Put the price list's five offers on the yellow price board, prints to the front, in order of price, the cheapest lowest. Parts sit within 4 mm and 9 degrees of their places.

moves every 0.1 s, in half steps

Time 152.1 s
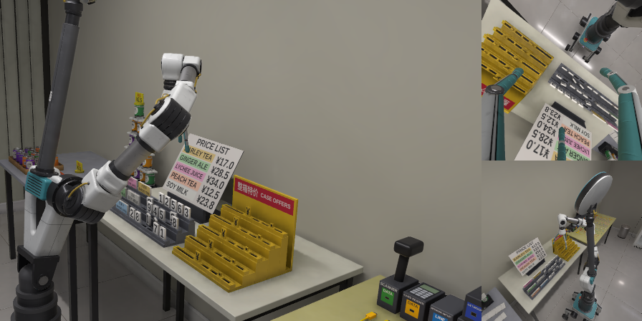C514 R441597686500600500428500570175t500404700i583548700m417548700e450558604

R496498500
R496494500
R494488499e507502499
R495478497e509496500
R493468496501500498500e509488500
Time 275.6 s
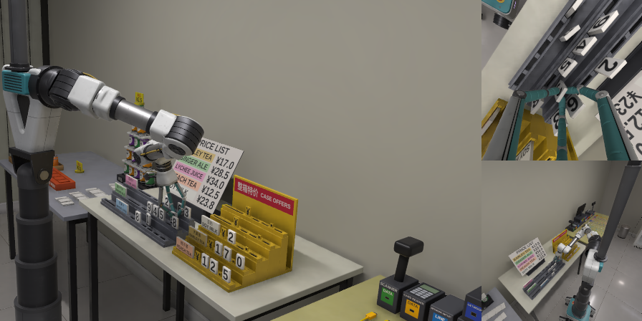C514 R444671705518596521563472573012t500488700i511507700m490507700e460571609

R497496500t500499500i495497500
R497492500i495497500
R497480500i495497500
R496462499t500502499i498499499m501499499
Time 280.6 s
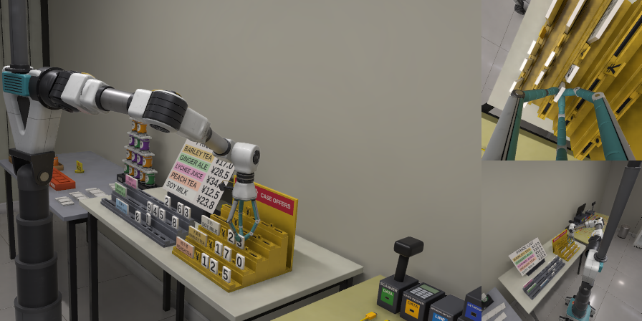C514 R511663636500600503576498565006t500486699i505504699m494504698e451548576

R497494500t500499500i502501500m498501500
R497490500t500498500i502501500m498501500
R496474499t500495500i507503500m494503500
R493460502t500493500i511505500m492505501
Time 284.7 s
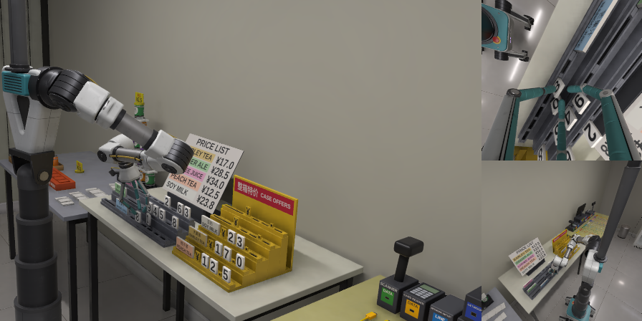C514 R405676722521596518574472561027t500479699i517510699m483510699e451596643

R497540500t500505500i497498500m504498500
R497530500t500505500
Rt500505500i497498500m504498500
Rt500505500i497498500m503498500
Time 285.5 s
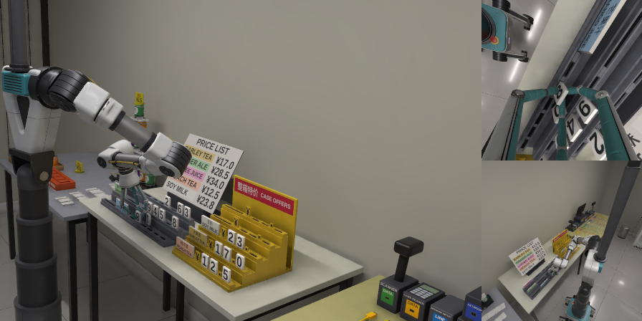C514 R405681722521596518575472560012t500486700i510506699m491506699e449599642

R497480500i496498500m504497500
R497462500i496497500m504497500e513482500
R497436500i496497500m505497499e519472502
R504414495i496497500e526462499
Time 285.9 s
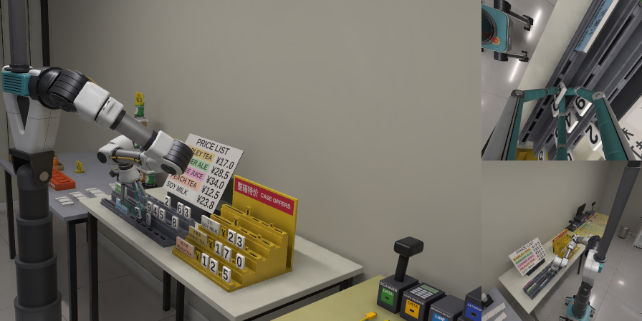C514 R405675722521596518575472560007t500485700i506504700m495504700e450597643

R520398480t500503499i498499499m502499499e535448477
R543394460499500502500t500508497i494496497m506496497e543432447
R570412438496500505500t500512496i489493495m512493495
R594434420492500507500t500512496i486492494m514491494
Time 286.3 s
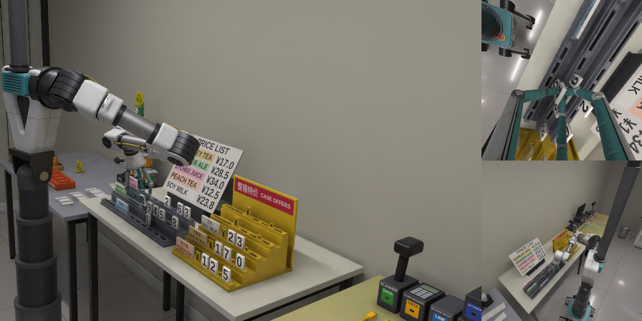C514 R413660716520597517575474560004t500487699i505503699m496503699e456588637

R606458410490500510500
R612472407489500511500i487492494
R613478405489500511500
R613482405490500513500
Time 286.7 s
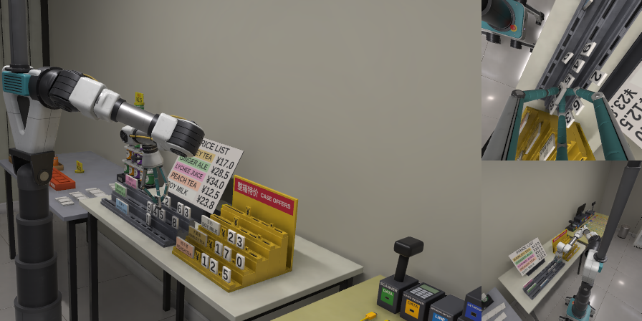C514 R431656701514598511577482562003t500487699i505503699m496503699e461575615

R614482403491500511500
R614484403491500511500
R614482403490500510500
R614484403491500508500
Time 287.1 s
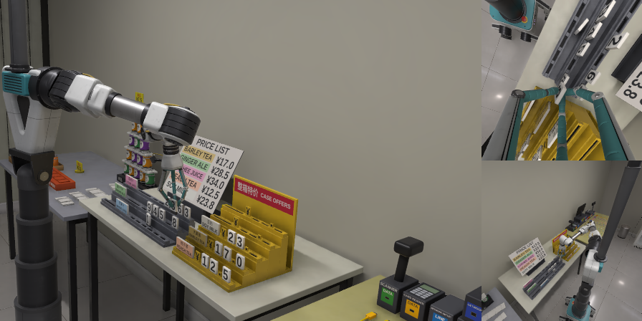C514 R449654685507600507577490563003t500487699i505503699m496503699e459562595

R613484405
R613484402
R612484402
R612484399
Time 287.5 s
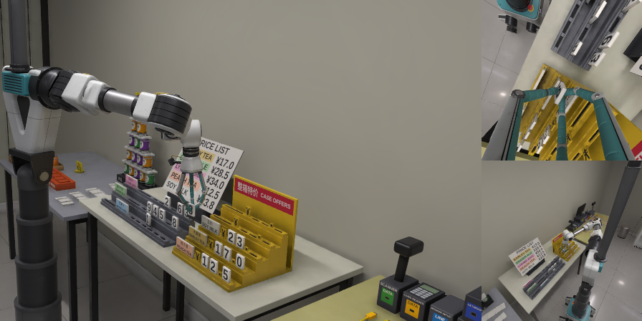C514 R467652670505600505577493563003t500487699i505503699m496503699e454552581

R612484402
R612482402
R612482402e471470455
R612484399e474478462
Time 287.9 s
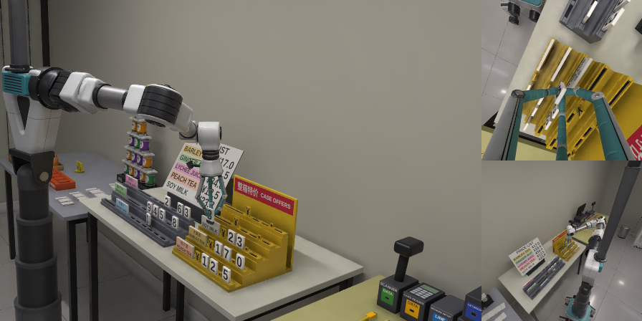C514 R486650654506600505577493563003t500487699i505503699m496503699e448544572

R614484401e477486470
R612484402
R613486402
R610488403
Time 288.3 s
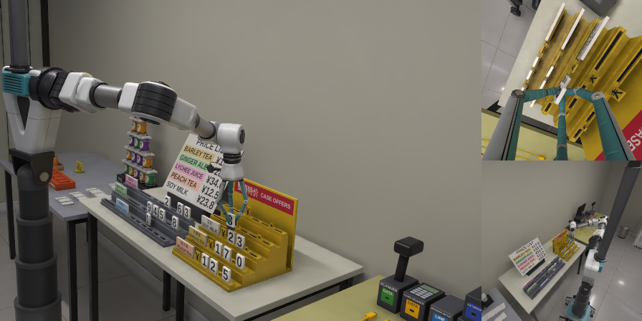C514 R504648639505600505577493563003t500487699i505503699m496503699e445542568

R610498403
R603514408498500499500
R579538430
R551558453
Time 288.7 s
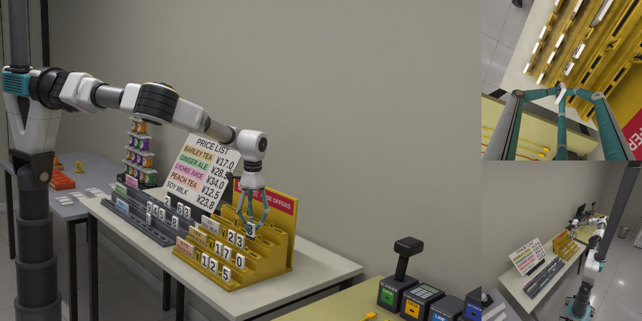C514 R520651625505600505578493563003t500487699i505503699m496503699e446543570

R524560475
R509548489
R500528497
hold
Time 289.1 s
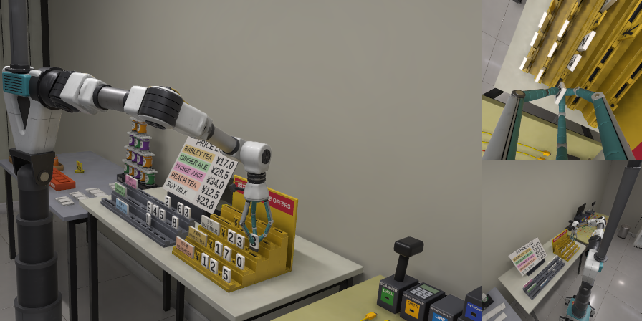C514 R522659623505600505577493563003t500487699i505503699m496503699e449545572

hold
hold
hold
R497502498505502504500
R495506496508504506500
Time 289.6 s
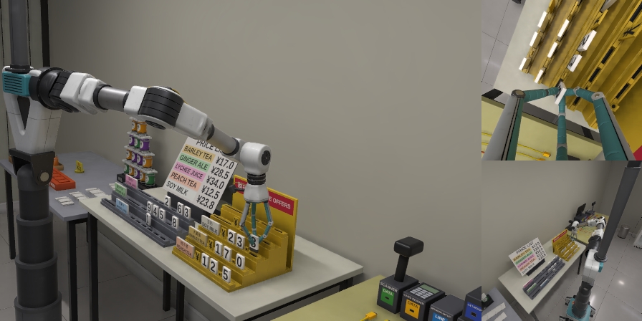C514 R522660623505600505578493563003t500487699i505503699m496503699e449546573

R496510495508504506500
R497510498
R496512499503502502500
R497514500
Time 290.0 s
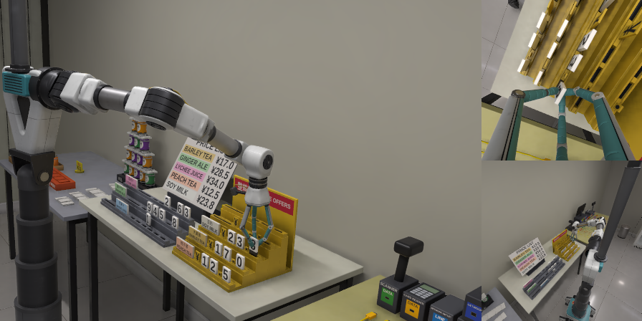C514 R522662623503600508579493561003t500487699i505503699m496503699e449546573

R494516501
R496516499
R496514499
R497510500
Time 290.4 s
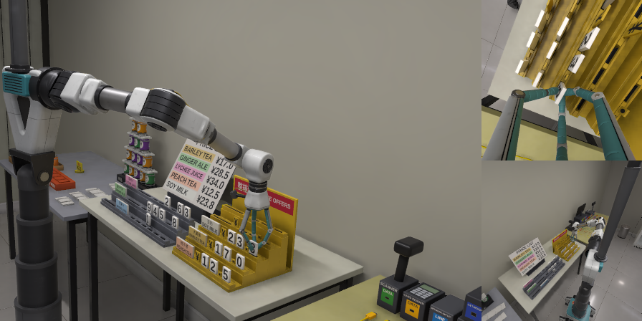C514 R522665623502600509579493561003t500487699i505503699m496503699e450547574

R497506500
hold
hold
Rt500509498i490494496m510494496
R496496499t500503499i497498499m503498499
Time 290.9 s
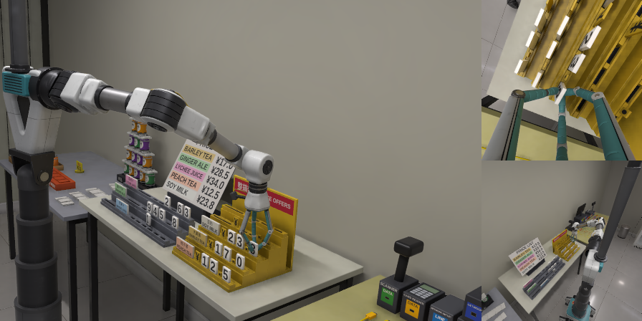C514 R522666623502600509579493561003t500487700i505503699m496503699e450547575

Rt500499500i501500500m499500500
Rt500499500i501500500m499500500
R497494500t500498500i502501500m498501500
R497490500t500498500
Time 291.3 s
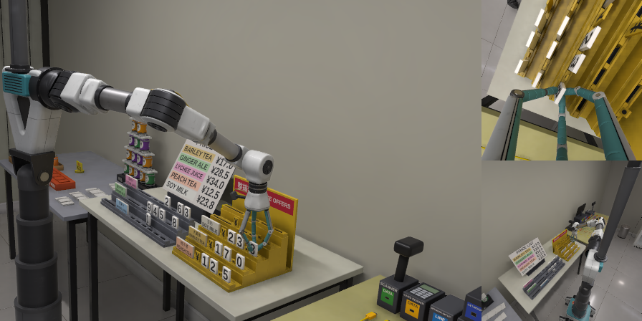C514 R522665623502600509579493561008t500484700i507504700m494504700e450547575

R497474500t500495500i506503500m493503500
R492460504t500493500i510506500m489506500
R477446520t500496500i509505500
R454444543t500500499
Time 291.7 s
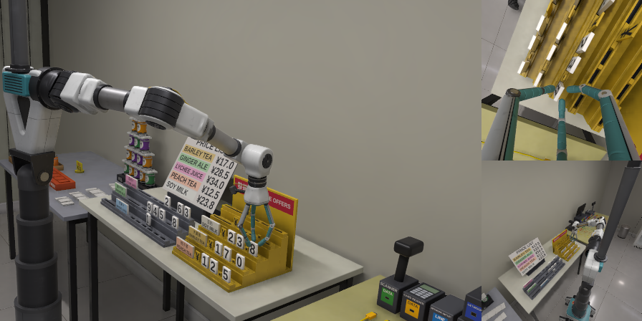C514 R521661624502600509579493561027t500478700i516509700m484510700e449546573

R430454572t500502500
R412470592
R400484605
R395492611499500502500
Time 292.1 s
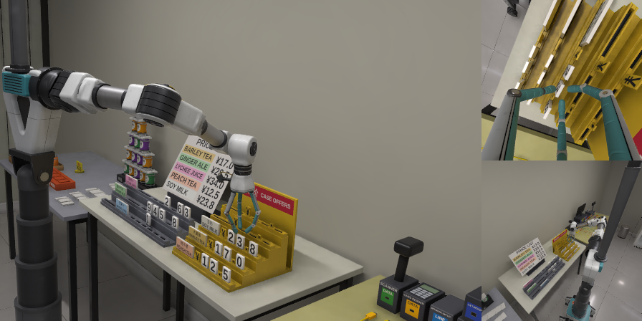C514 R510655636503600508579493561028t500479700i517510700m483510700e447544571

R394498613
R392500611
R394500613
R394500613497498500500
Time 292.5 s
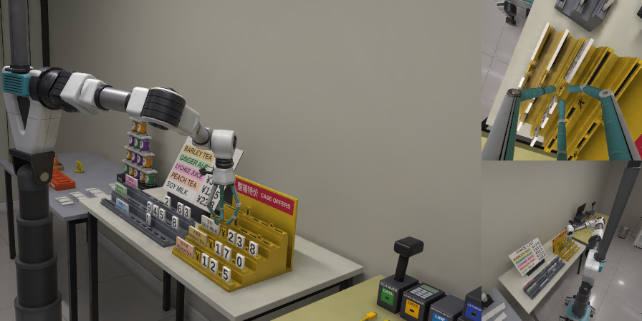C514 R491656656502600507579494561028t500480700i517510700m483510700e450546575

R392500611
R391500613
R393500614e533540566
R392500611e533538573
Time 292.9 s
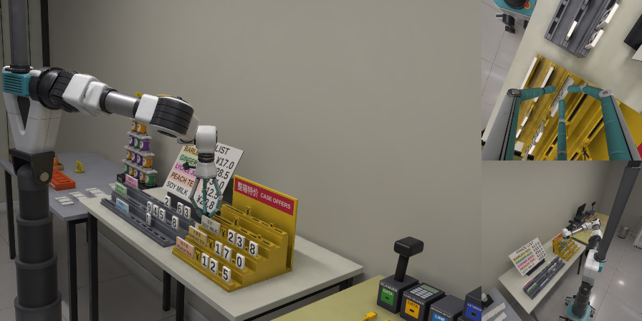C514 R477656672502600506579495561028t500480700i518510700m483510700e455553583

R394498613499500502500
R394498613
R394500613
R392500611
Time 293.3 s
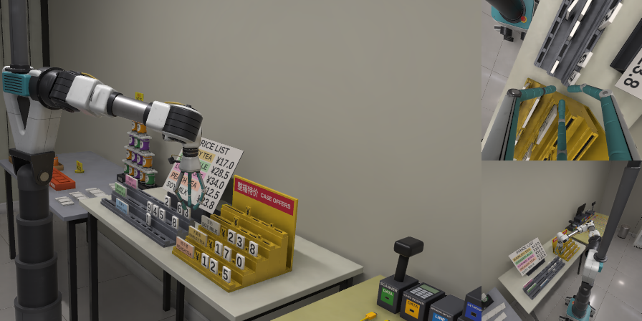C514 R458656692501600505579496561028t500480700i518510700m483511700e460560598

R392500611497498500500
R392500611
R394500613e507548626
R394500613e500542628
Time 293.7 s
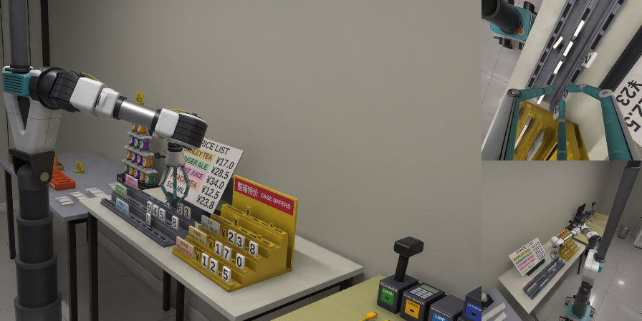C514 R442657710501600504578497562028t500480700i518510700m483511700e463569617

R392500611500500500500e493538631
R392500611
R392500611499500502500
R392500611
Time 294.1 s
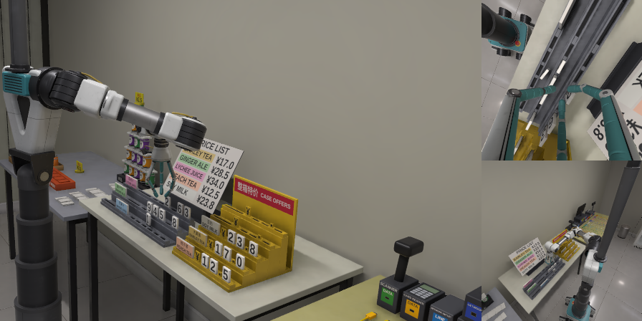C514 R425658728501600503578498562028t500480700i518510700m483511700e461576639

R392498611497500500500
R394498613e452524635
R394498613e445518632
R392500611500498500500e437514628
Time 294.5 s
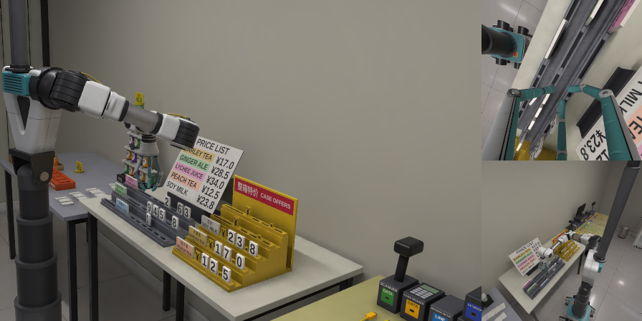C514 R409658746501600501578499562028t500480700i518510700m483511700e453580662

R393502610e430512625
R393500610499498502500
R393500610
R393500610
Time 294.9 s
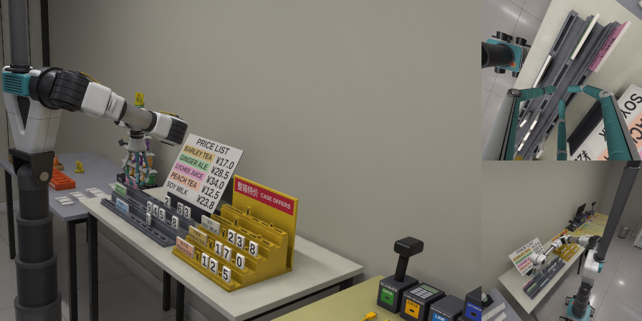C514 R395658761500600500578500563028t500480700i518510700m483511700e441582682

R393502610500500500500
R396506607e395496601
R407514595
R423524577
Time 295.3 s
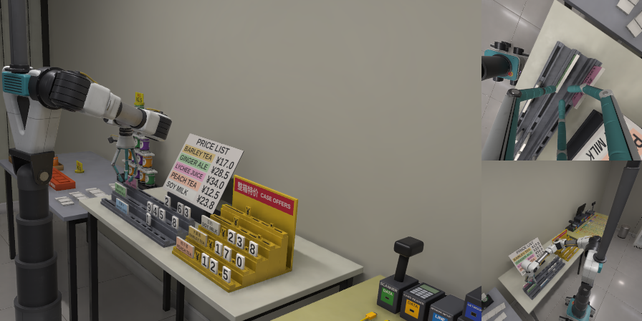C514 R379660778500600499578501563028t500480700i518510700m483511700e424582699

R450528550
R473530525
R488522509
hold
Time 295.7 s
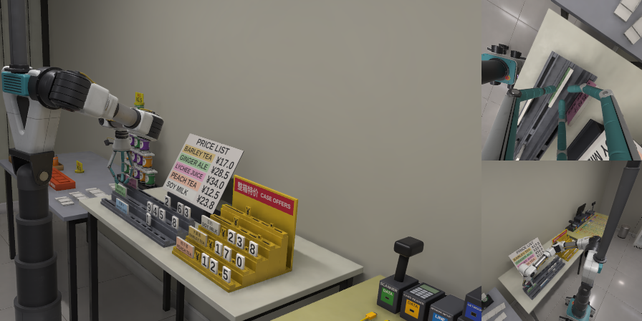C514 R373664785500600500578500563028t500480700i518510700m483511700e416584704

hold
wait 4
R498500499
hold
hold
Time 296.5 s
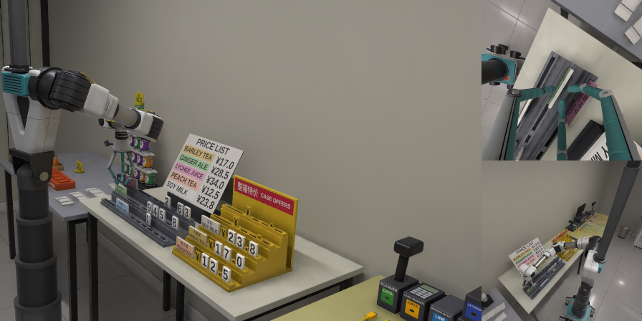C514 R373665785500600500578500563028t500480700i518510700m483511700e416584704

R498510499
R498520499
R498534499
R498542499t500503500i497498500m502498500
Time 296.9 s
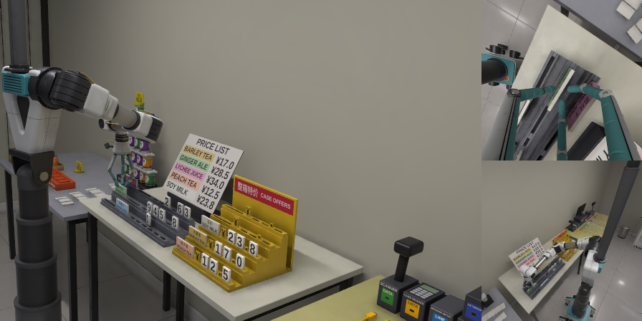C514 R373669785500600500578500563028t500480700i517510700m483510700e416585703

R498538499t500505500i496497500m504497500
R497530500t500505500i496497500m504497500
Rt500505500i495498500m505497500
R496508499t500505500i495498500m505497500
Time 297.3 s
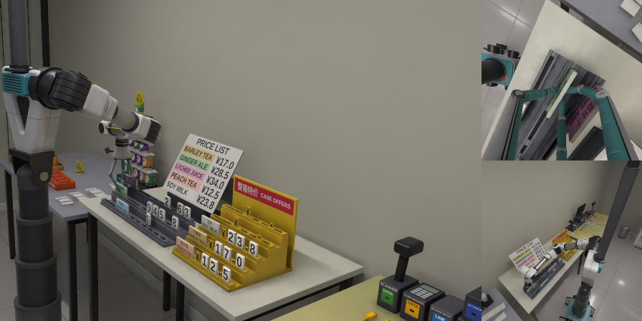C514 R373673785500600500578500563014t500487700i511507700m488507700e414588703

Rt500505500i495498500m505497500
Rt500501500i496497500m505497500
Ri500499500m505497500
Rt500500499m506496499
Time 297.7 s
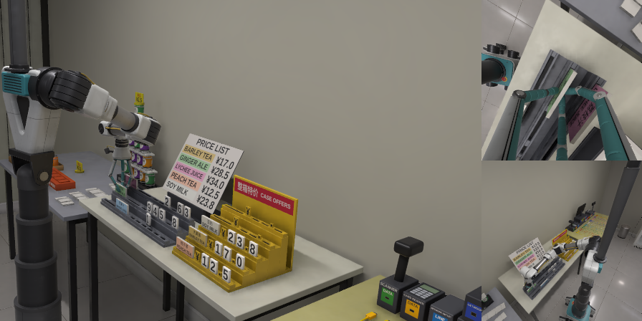C514 R373674785500600500578500563009t500487700i509506700m493505700e414588703

Rt500503499i498498499m502498499
Rt500507498i492495497m506495497
Rt500512496i487492495m511492494
Rt500513495i487491494m514490493
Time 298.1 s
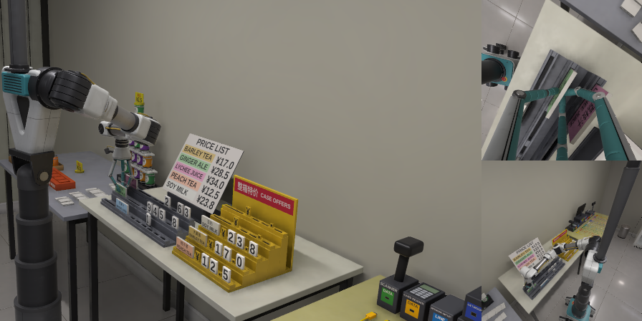C514 R373674784500600500578500563004t500488700i505504699m495504699e414588703

R497496500i489492495
R497492500t500512496i490492495
R497480500m512490494
R498464499i490491495e508480506
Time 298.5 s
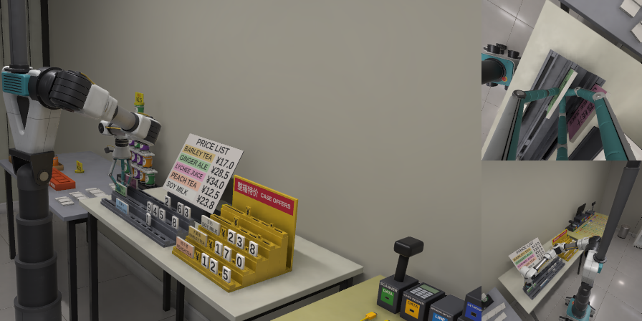C514 R373673785500600500578500563004t500488699i505504699m496504699e414588703

R498440499e515468507
R501418496
R516402482
R538396466
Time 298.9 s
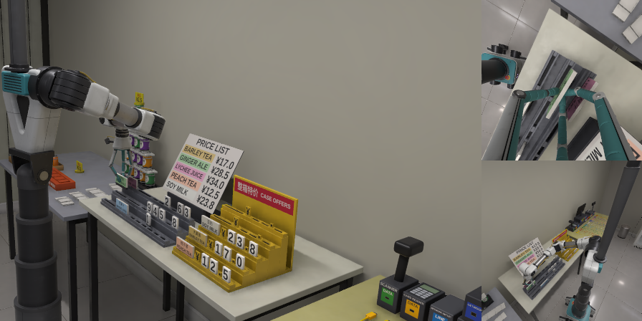C514 R374660783500600501578500563004t500488699i505504699m496504699e418583703

R565412441497500500500
R585432424e594476436
R598458411e600482418
R604472406e598486408
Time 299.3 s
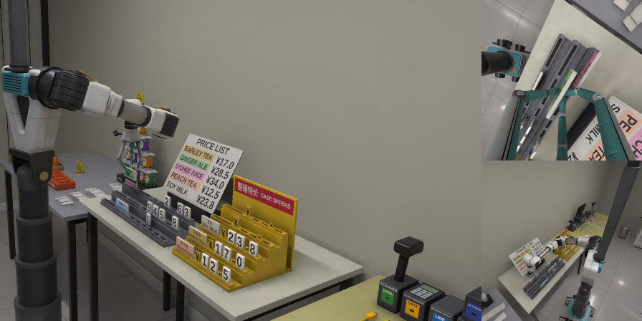C514 R388650772500600500578500563004t500488699i505504699m496504699e432579694

R606482405m511489494e592492399
R606486405e585490396
R606488405e580486392
R606488405
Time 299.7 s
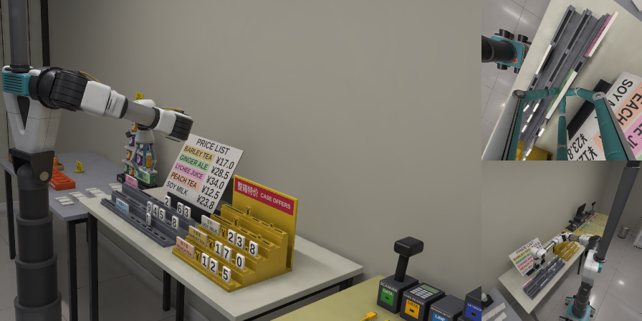C514 R403648759500600500578500563004t500488699i505504699m495504699e447577678

R607488403i491490495
R607488403
R607488403
R606488405
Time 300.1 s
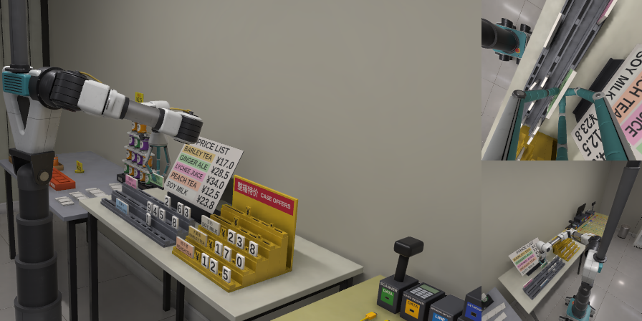C514 R420647743500600500578500563003t500488699i505504699m496504699e457575659

R606488405e541470378
R606488405
R607488406497500500500
R606488405
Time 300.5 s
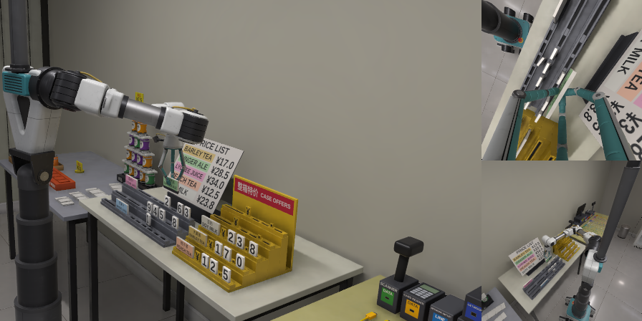C514 R440645726499600499578501563003t500488699i505504699m496504699e462570640

R606488405
R608488404i492491496m510489495
R607488403
R607486403
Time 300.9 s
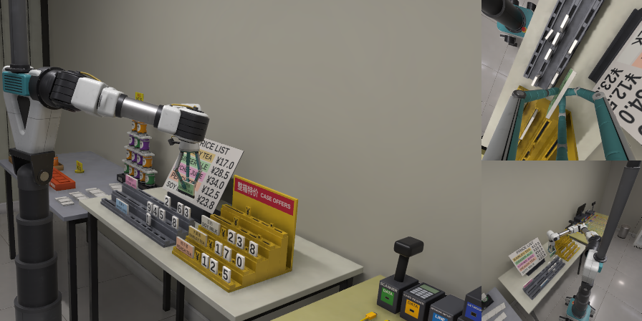C514 R457644711499600499578502563003t500488699i505504699m496504699e464566623

R607486403e495460401
R607488403
R607488403
R606490405
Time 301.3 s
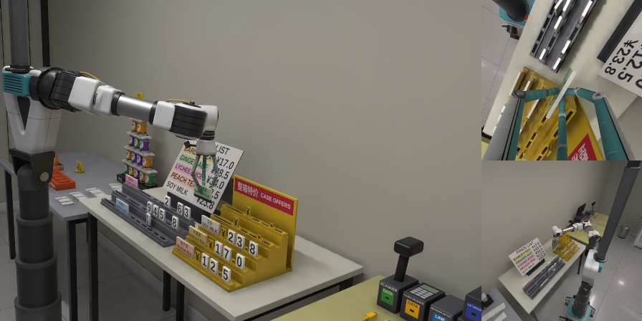C514 R475642696499600499578502563003t500488699i505504699m496504699e463560608

R606494405
R601504411
R581522426
R558538447
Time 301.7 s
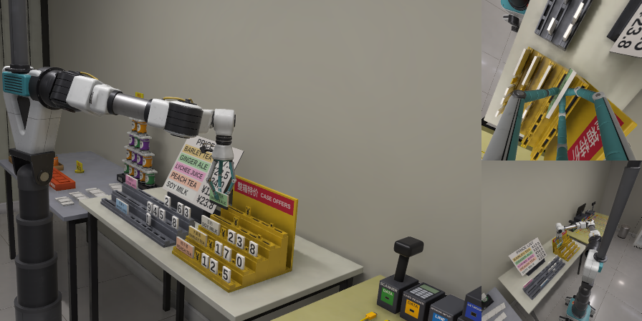C514 R490644683498600499578502563003t500488699i505504699m496504699e461557598

R531542469
R515538484t499513495i493491496m510488494
R502524494
hold
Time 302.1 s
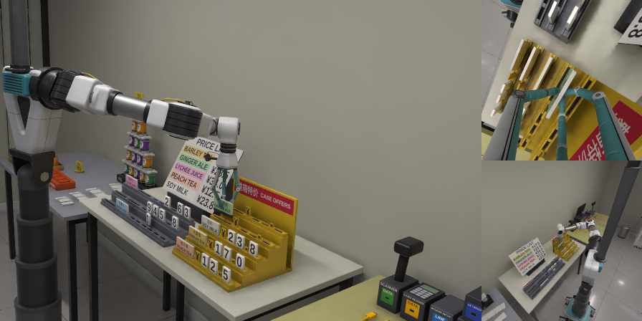C514 R494650680499600499578502563003t500488699i506503699m496503699e460558597

hold
hold
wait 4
Rt499514496i494492497m509488495
R497496500
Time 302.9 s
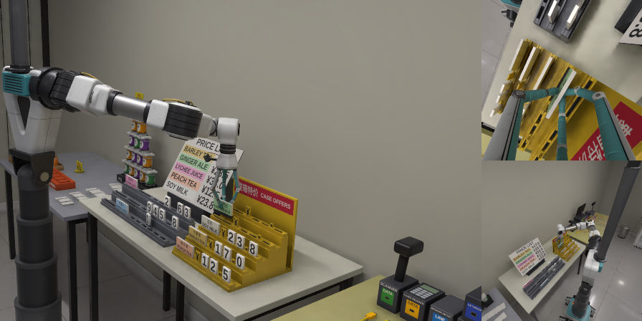C514 R494651680499600499578502563003t500488699i506503699m496503699e460558597

hold
hold
R498504496502502501500
R498512493503502502500
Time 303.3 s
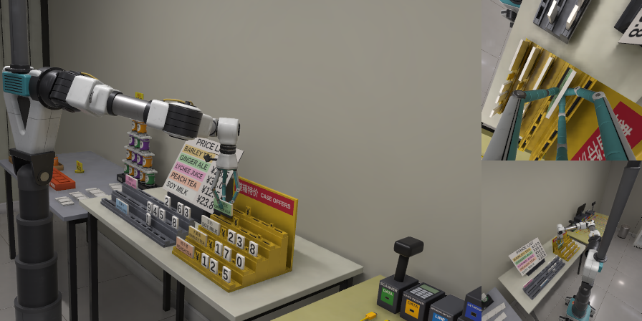C514 R494651680499600499578502563004t500488700i506503699m496503699e460558597

R499518492
R498520493502502501500
R497518498502502501500
R496518499
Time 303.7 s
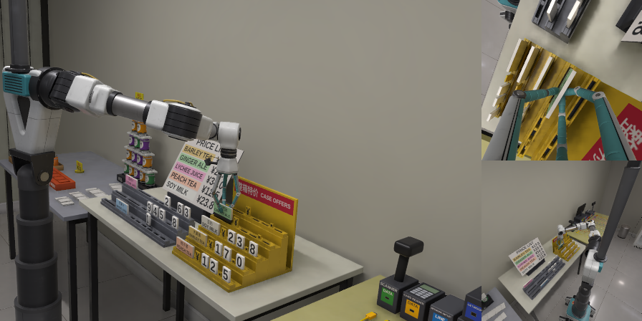C514 R494654679498600500579502562004t500488700i506503699m496503699e460559597

R496518499
R497518498
R497514500
R497510500
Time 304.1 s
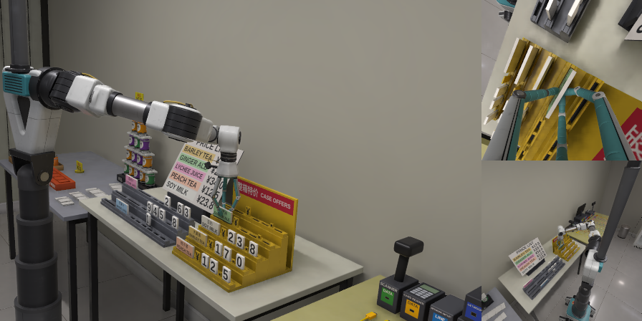C514 R494657679497600500579502561004t500488700i506503699m496503699e460560597

R497506500
hold
hold
R496498499t499511496i496493497m506491496
R496496499t500504499i499498499m502497499
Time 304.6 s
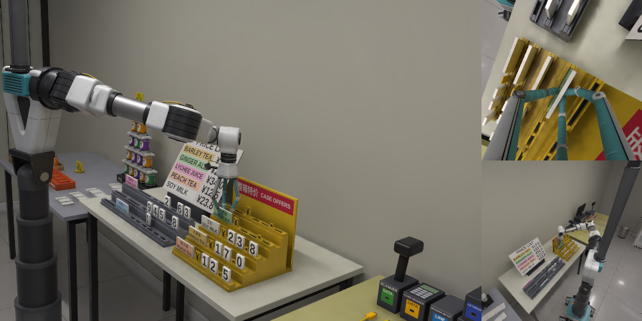C514 R494658679497600501579502562004t500488700i506503699m496503699e460560597

Rt500499500i501500500m499500500
Rt500499500i501501500m499500500
R497494500t500498500i502501500m498501500
R497490500t500498500i502501500m498501500
